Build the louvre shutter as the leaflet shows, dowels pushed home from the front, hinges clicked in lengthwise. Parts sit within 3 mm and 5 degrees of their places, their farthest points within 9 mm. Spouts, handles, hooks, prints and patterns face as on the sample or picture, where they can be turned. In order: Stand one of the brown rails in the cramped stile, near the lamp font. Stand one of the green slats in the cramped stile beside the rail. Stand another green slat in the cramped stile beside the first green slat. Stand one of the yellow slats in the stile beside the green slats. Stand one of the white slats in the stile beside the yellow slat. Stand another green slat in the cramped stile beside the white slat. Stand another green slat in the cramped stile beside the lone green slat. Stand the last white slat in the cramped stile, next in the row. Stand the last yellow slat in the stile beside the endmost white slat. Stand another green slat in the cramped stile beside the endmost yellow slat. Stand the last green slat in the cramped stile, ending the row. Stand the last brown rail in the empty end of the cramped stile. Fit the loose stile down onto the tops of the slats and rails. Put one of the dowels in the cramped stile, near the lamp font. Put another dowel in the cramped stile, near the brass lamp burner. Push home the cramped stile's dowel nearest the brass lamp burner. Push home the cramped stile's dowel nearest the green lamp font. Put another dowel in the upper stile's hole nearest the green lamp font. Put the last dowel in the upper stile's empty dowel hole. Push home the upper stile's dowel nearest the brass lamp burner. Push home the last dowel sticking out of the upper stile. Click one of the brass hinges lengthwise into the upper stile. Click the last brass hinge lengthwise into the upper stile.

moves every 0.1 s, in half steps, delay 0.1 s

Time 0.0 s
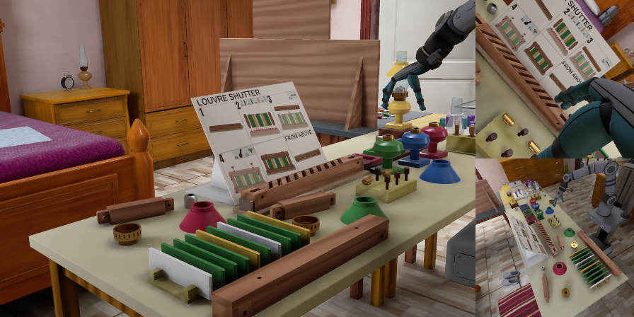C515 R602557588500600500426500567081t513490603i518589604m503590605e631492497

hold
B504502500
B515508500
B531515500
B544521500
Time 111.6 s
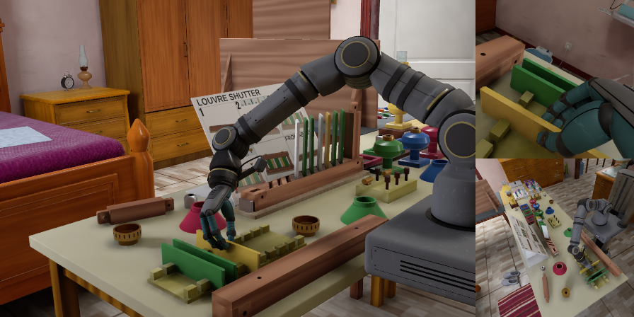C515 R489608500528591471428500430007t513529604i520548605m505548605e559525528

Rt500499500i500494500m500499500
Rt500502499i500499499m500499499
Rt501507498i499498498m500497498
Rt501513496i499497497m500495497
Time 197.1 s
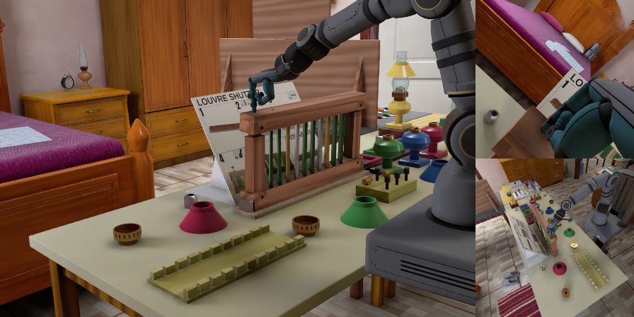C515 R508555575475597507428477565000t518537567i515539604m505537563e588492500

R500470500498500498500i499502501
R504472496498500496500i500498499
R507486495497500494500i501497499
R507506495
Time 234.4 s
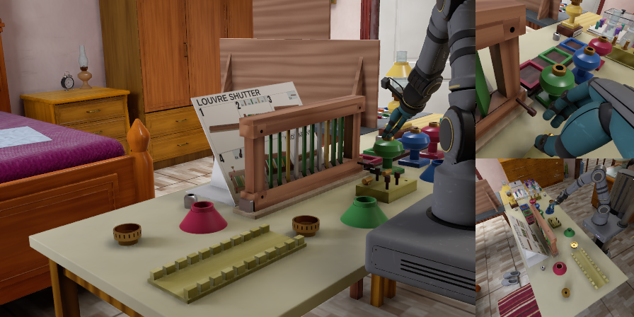C515 R598581611451585519551510585018t512524604i520555606m505555605e604494515

R488510497498472460500
R488516499498472460500
R488518501498472460500
R488522503498472460500
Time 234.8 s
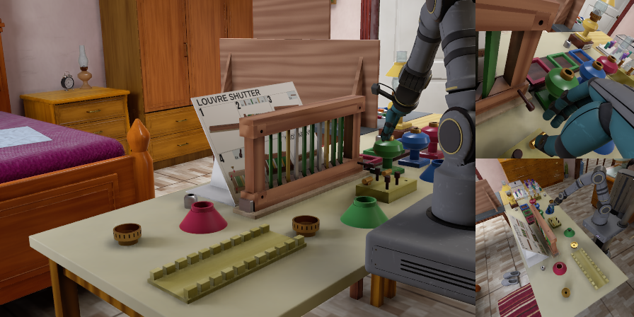C515 R597582610470595511537501593018t512524604i520555606m505555605e599494515

R488524503498472460500
R487524505498472460500
R488526503498472462500
R488526503498472462500
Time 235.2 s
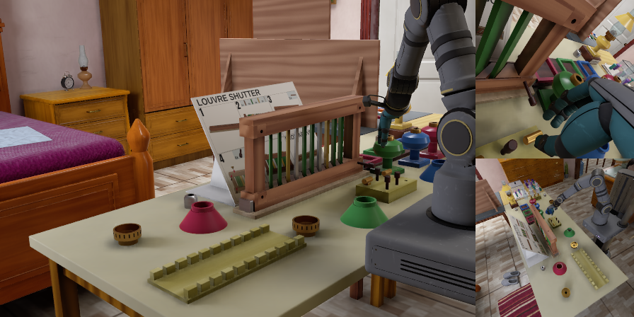C515 R596586610492599507521495598018t512524604i520555606m505555605e592496517

R488526503498472462500
R488522501498472460500
R488520501498472460500
R488518497498472460500
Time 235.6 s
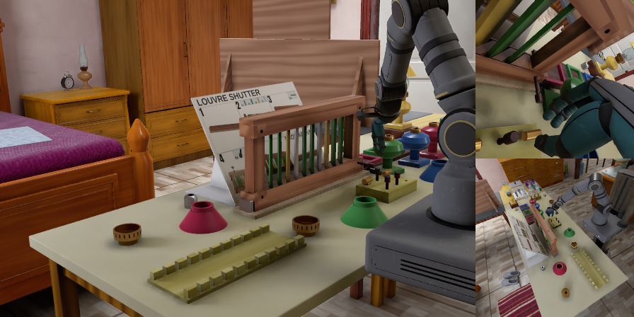C515 R594591611514599505503494600018t512524604i520555606m505555605e584499519

R488516497498472460500
R489516493498474462500
R491518493499478466500
R493526493500484476500
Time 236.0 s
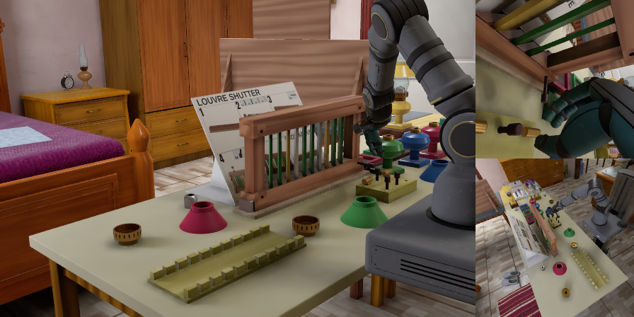C515 R593594610536593508485497599018t512524604i520555606m505555605e574503518

R496532498499490486500
R498526500
R500516500
hold
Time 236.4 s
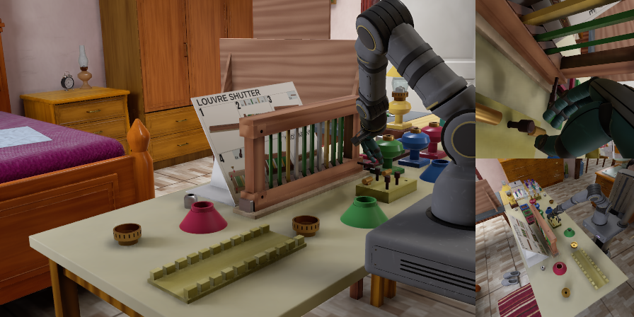C515 R592598609546588511477500597018t512524604i520555606m505555605e569507519

hold
hold
R500510502
R502520502
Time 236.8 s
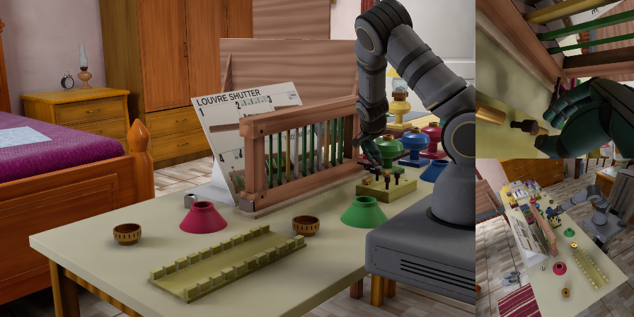C515 R592599609546588511477500597018t512524604i520555606m505555605e568508519

R502528502
R502528502
R500520502
hold
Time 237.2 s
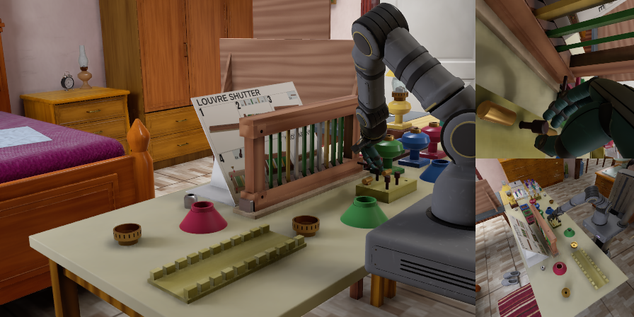C515 R593603609546588510477500597018t512524604i520555606m505555605e567510521

hold
Rt500503500i500496499m500498500
Rt500505500i500494499m500495500
hold
Rt500504500i500496500m500495500
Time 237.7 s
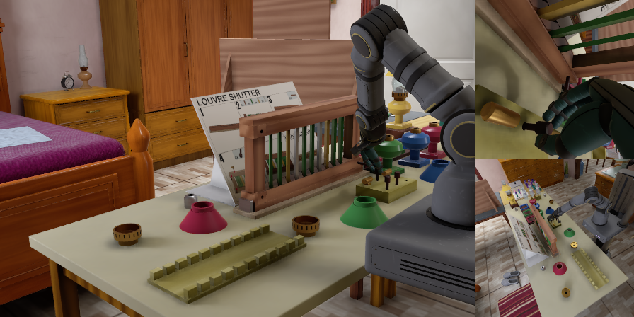C515 R592604610546588511477500597014t512526604i520552605m505553605e567511521

Rt500499500i500501500m500495500
Rm500497500
Rt501506498i500498499m500499499
Rt501513497i499495499m500498498
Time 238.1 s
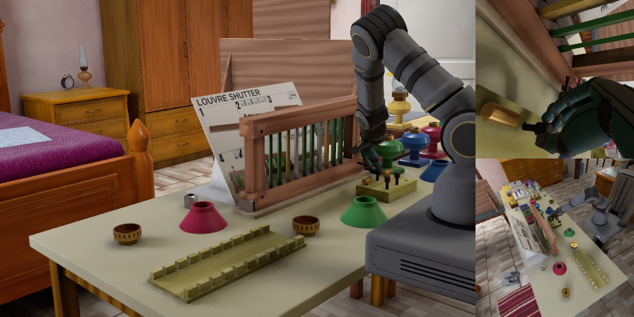C515 R592604610546588511477500597012t512526605i520551605m505549606e567510521

Rt501510497i500496499
Rt501507498
Rt501507498i499495499m500496498
Rt501508497
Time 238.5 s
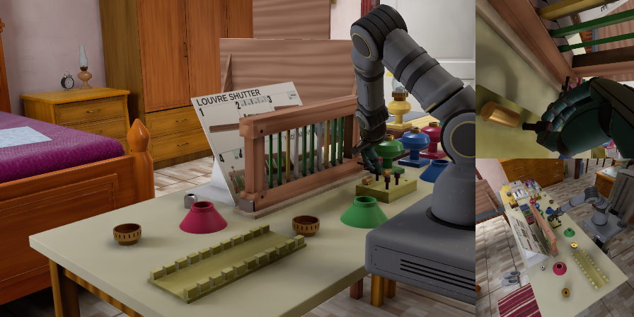C515 R592604610546588511477500597009t513529604i520551605m506550605e567511521

Rt501509497
Ri499495498
R500496500m499496498
R500478500
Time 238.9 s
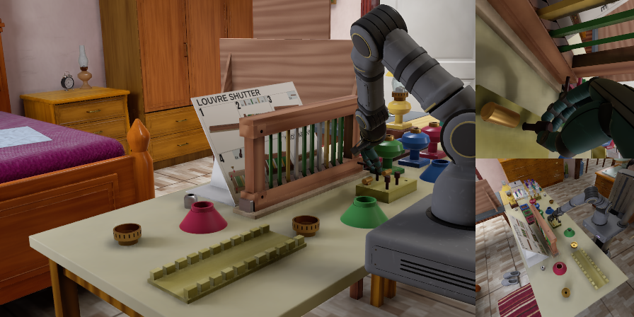C515 R592604610545588511477500597009t513529604i520550606m506550605e567510521

R498454500t501510497
R486428501503502506500i499494498m500496498
R472412499507506513500
R448404497512510525500
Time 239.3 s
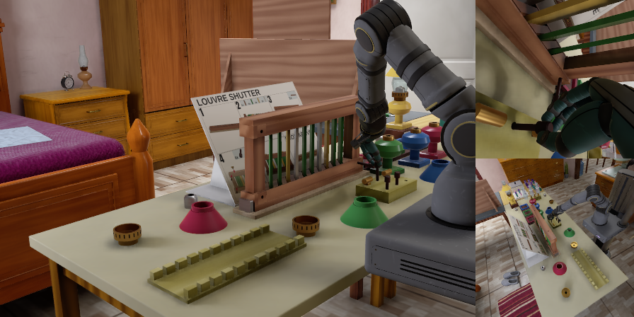C515 R592598610545589511477500597008t512529604i520550605m505549605e569507518

R430406493515514534500t501511497
R423420487516516540500m500495498
R421438481516516542500t501512496i499493498
R426458471516518542500
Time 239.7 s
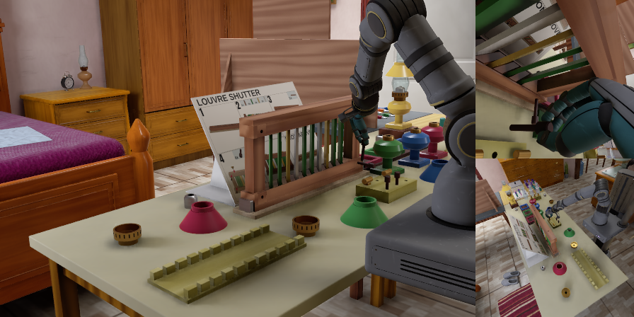C515 R581582609530594516485488598008t512529604i520550605m505549605e571501508

R431472465518518542500
R434490458518518542500
R436504454518516542500
R439518446518516542500
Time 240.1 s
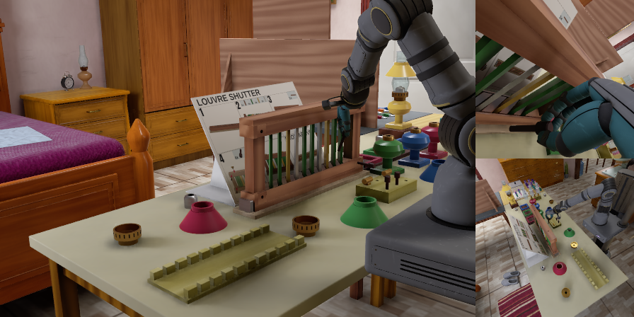C515 R568576603508597524500476597008t512529604i520550605m506550605e570499498

R441528440518516540500
R444538436518518540500
R444546432516518542500
R446554431516518542500
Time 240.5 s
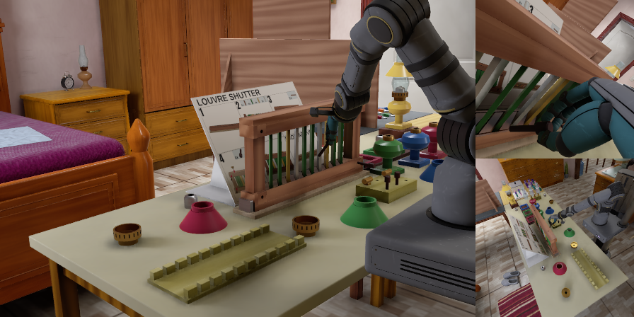C515 R556580594487593535517467593008t512529604i520550605m506550605e565503488

R448558429518516542500
R449562427518516540500
R449564425518516542500
R449566425516518542500
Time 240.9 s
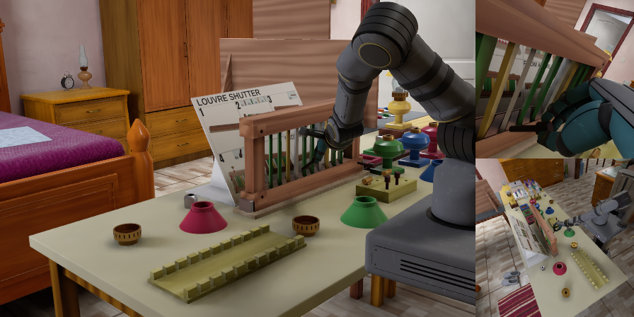C515 R546590582469583547535464586008t512529604i520550605m506550605e557512476

R449564427516518542500
R446562429516518542500
R444558431518516542500
R446552435516516542500
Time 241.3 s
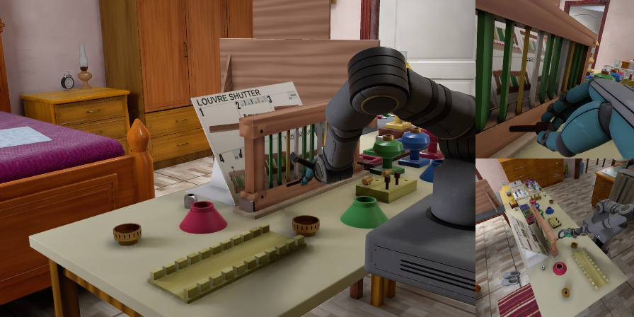C515 R536600569456567559552466578008t512529604i520550605m506550605e552529461

R447546441516516540500
R454534458511514531500
R462524476508512523500
R477512492
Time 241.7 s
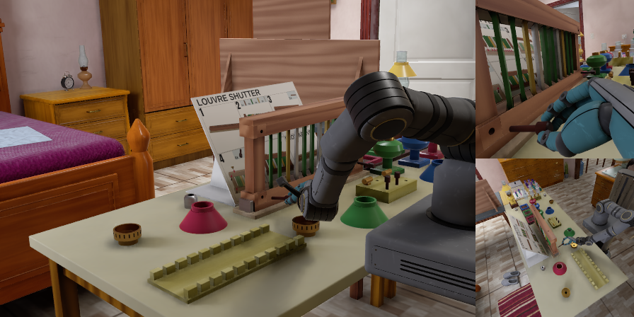C515 R527608559448550570566472569008t512529604i520550605m506550605e551536458

hold
hold
Rt503511496i499492497
hold
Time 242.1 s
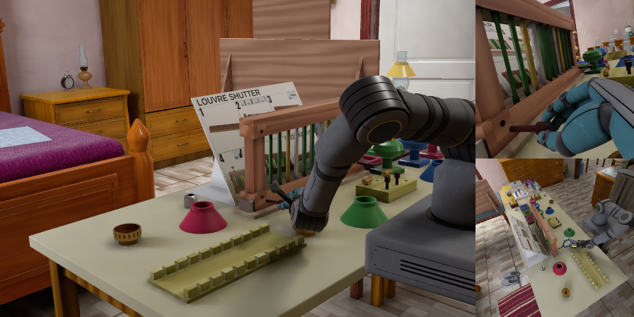C515 R524609558448546572570474567008t512529604i520550605m506550605e550537459

hold
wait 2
R502500504
hold
hold
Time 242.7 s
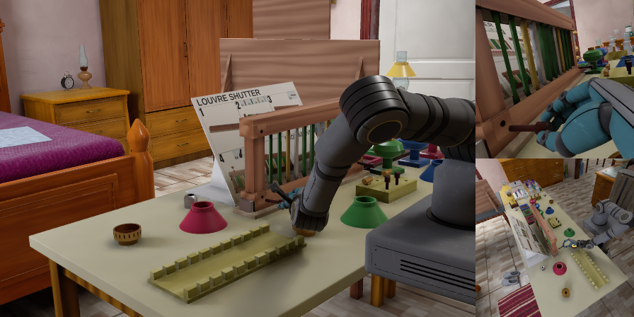C515 R524609558448546572570474567008t513529604i521549605m506549605e550537459

hold
R497498506506500505500
R495498508509500509500
R491502511513502511500
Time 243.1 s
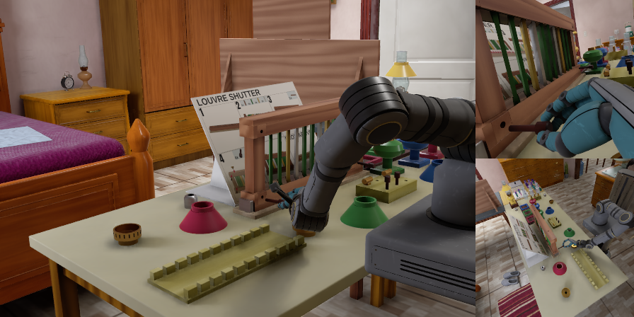C515 R524609558447544573570474567008t513529604i521549605m506549605e549538459

R491504511511502511500
R491506513
R491502511e496516502
R491500511
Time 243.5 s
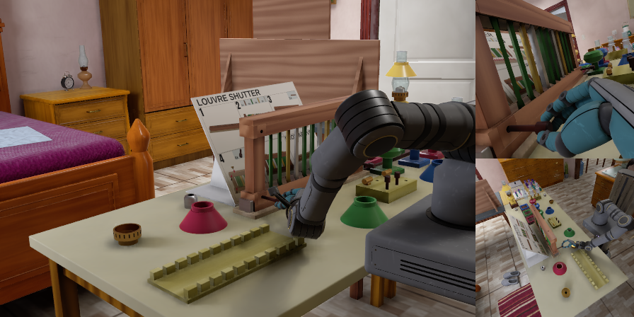C515 R522609560446537575572474565008t513529604i521549605m506549605e548543459

R491500511
hold
hold
hold
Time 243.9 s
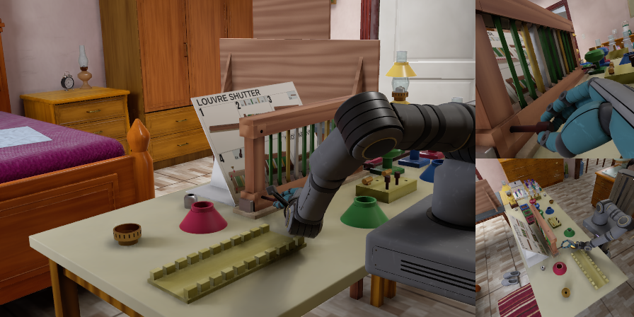C515 R521609561446537575572474565008t512529604i520549605m506549604e548544459

Rt503509497i498495498m500497499
Rt501503500i499498500m500499500
Rt500499500i500501500m500501500
Rt500499500i501501500
Rt500499500i501502500m500502500
Rt500499500i500502500m500502500
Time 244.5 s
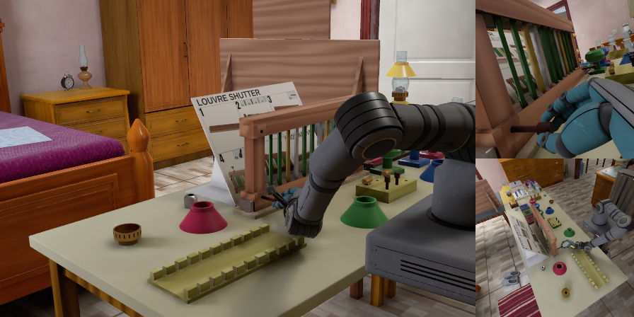C515 R521609561445537575572474565011t511527604i520550605m506550605e548544460

hold
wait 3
R502500500
R509502493t501500500i500501500m500501500
R518504484t501499500
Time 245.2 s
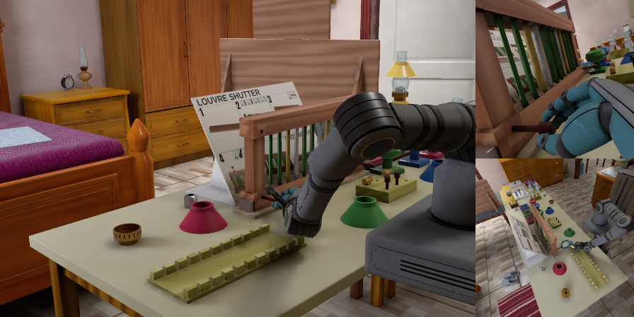C515 R521609561446537575572474565013t511526604i520552605m506552605e547544460

R524504476m500502500
R524502476i500501500
R518502484
hold
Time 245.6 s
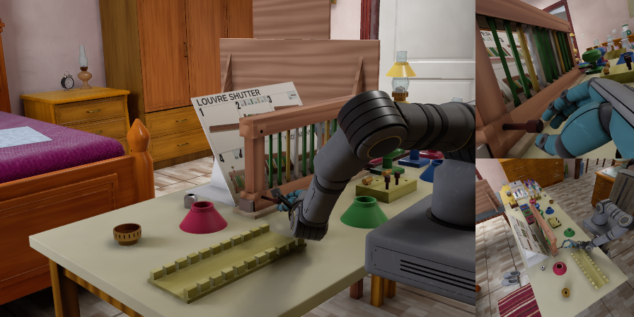C515 R524610558445537575572474565015t512525604i520553605m506553605e549543457

hold
hold
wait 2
Rt504501500i500504501m500501501
Rt523510498i501519501m500510503
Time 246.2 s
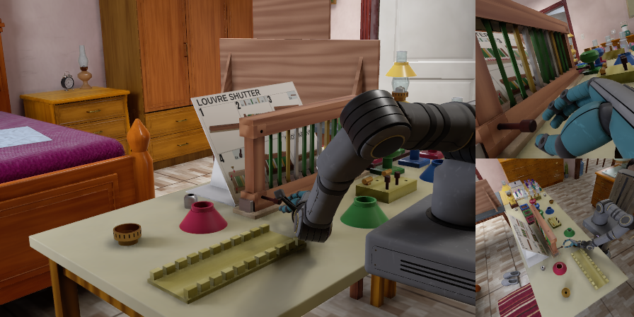C515 R525610557446537575572474565016t512525604i520554605m506554605e550543456

Rt539526488i502546493m500536503
Rt540541474i502556482m499560492
Rt521549464i501545479m498558484
Rt497543466m498542478
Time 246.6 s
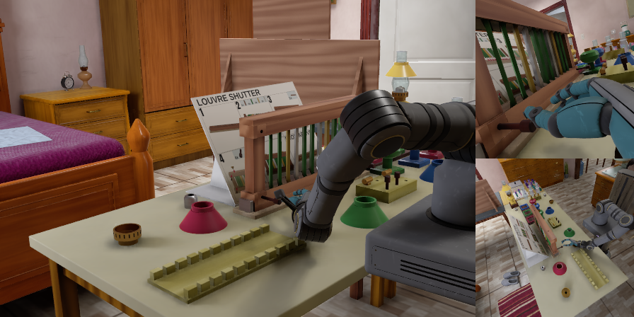C515 R525610557446537575572474565032t548545596i522593602m506585609e550543456

Rt490526479i500510491
Rt494510491i499501500m499507493
Rt498496503i495485512m499485510
Rt495482510i492456523m499444516
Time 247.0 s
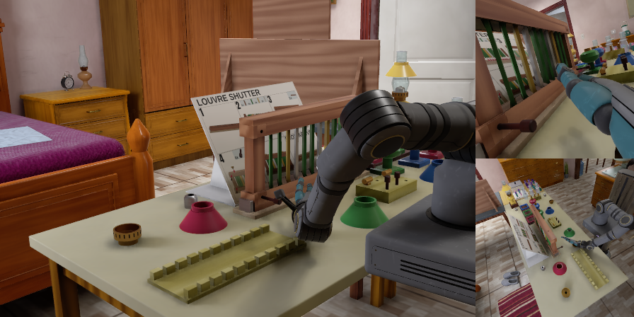C515 R525610557446537575572474565024t550585564i522617585m504626588e550543456

Rt485470511i492433518m501417491
Rt475462502i496441508m502429467
Rt475467497i499463500m504461458
Rt482477496
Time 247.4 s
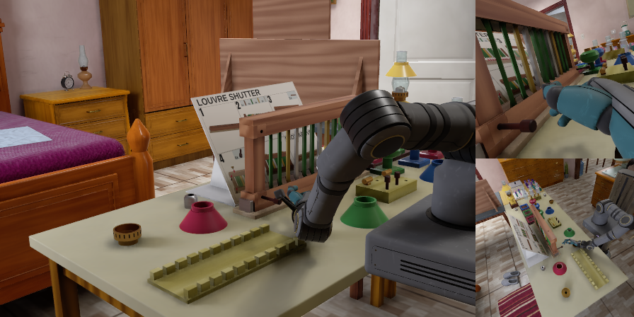C515 R525610557446537575572474565000t537560574i513559608m503547588e550543456

Rt490490496
Rt497497498i500497499
R509492495t498498498i501496499
R524482484498502498500
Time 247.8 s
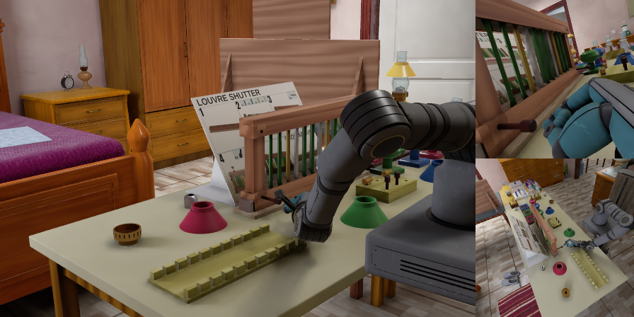C515 R525610557446537575572474565000t519539569i514544606m505537563e550543456

R532474475494504495500i501497499
R530476477491506491500t499499499
R513490493489506489500i500499500
R487508515491506491500i500499500
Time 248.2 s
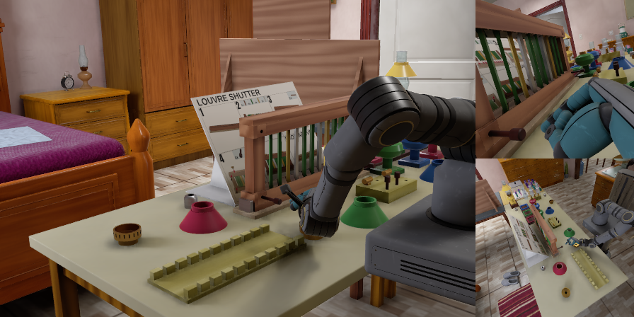C515 R529607553448540575572474564000t518538568i515540604m505537562e553536455

R471518529493504493500i499500500e477508530
R469516531e477516526
R478508522498502498500e487512515
hold
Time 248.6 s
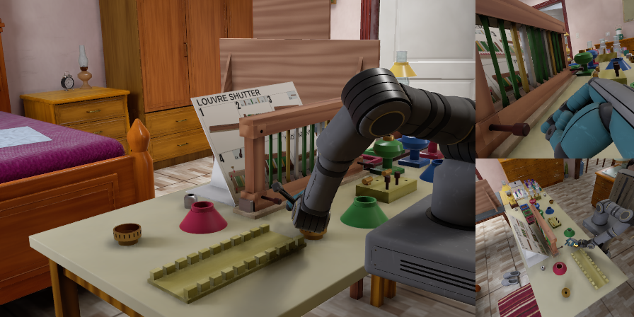C515 R526609556452546574573474563000t517537567i515539604m505537562e550535460

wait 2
R502500502
hold
R499500506
R493502511
